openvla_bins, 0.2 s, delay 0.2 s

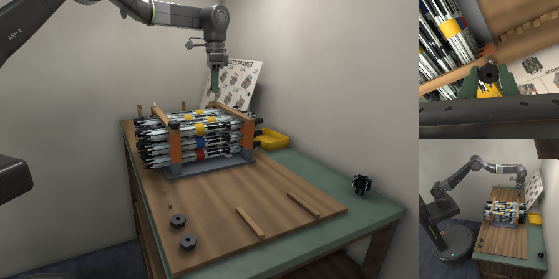R 18 -183 841, 0 93 37, -8 -37 93, 31. Base. Camera 343, 1 -93 -37

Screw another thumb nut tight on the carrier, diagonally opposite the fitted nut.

128 129 129 128 128 128 0 128 128 128
